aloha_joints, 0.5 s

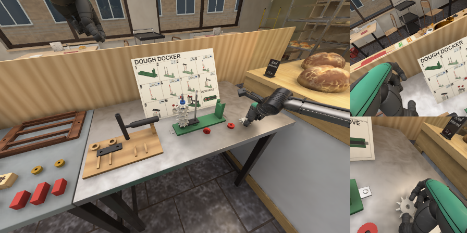R joints 102 44 -98 82 55 -55 78, 705 -220 5, 7 18 -98, 92 -39 0, 18, tips 17 23 107, 17 68 108, 6 43 74, -10 40 66, -21 39 60. L joints 134 58 -81 92 79 -93 66, 596 293 362, 14 -23 -96, -87 -50 0, 30, tips 16 -16 107, 16 -78 108, 7 -43 74, -10 -40 66, -21 -39 59. Torso joints 135. Base. Head 10 24. Camera 212 16 419, 75 16 -64, 17 -98 -5
[2.342, 1.014, -1.421, 1.604, 1.370, -1.624, 1.150, 0.31, 0.016, -0.016, 0.107, 0.016, -0.078, 0.108, 0.007, -0.043, 0.074, -0.010, -0.040, 0.066, -0.021, -0.039, 0.059, 1.773, 0.771, -1.706, 1.427, 0.969, -0.960, 1.363, 0.18, 0.017, 0.023, 0.107, 0.017, 0.068, 0.108, 0.006, 0.043, 0.074, -0.010, 0.040, 0.066, -0.021, 0.039, 0.060, 0.135, 0.000, 0.000, 0.000, 0.174, 0.418]

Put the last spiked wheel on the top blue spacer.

[2.342, 1.015, -1.421, 1.605, 1.370, -1.624, 1.150, 0.31, 0.015, -0.016, 0.107, 0.016, -0.078, 0.108, 0.007, -0.044, 0.073, -0.010, -0.040, 0.065, -0.021, -0.039, 0.059, 1.800, 0.781, -1.687, 1.452, 0.989, -1.001, 1.350, 0.03, 0.017, 0.028, 0.105, 0.018, 0.061, 0.105, 0.006, 0.043, 0.068, -0.010, 0.040, 0.061, -0.020, 0.040, 0.055, 0.135, 0.000, 0.000, 0.000, 0.172, 0.419]
